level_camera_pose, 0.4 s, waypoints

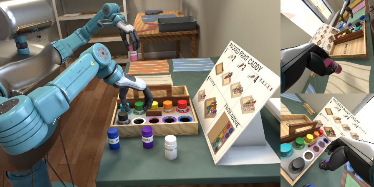R -42 386 720, -1 99 11, 99 -1 16, 42, tips 15 18 124, 21 75 126, 4 75 126. L -62 306 1177, 18 98 -11, -67 20 71, 30, tips 15 -23 125, 21 -67 125, 4 -67 125. Base. Camera 518, -3 42 90, 100 7 0
R490597430499599511599499516042t500500500i500500500m500500500 L485577544518598489433520571030t500500500i500500500m500500500 B500500500

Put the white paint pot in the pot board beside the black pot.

R505597415499599511599499515047t500497500i500502500m500502500 L485577544518598489433520571015t501483496i499509498m501506498
